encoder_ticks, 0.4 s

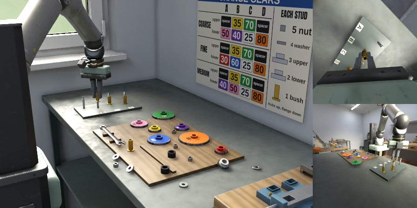R joints 45 49 6 77 -5 55 10, 504 -419 68, 0 0 -100, 75 67 0, 13. Torso joints 513. Base. Camera -875 54 506, 84 -45 -32, -48 -88 -1
2565,2600,2113,2920,1988,2677,2157,13,513,0,0,2048

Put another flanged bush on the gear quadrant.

2565,2609,2111,2923,1988,2666,2157,0,513,0,0,2048
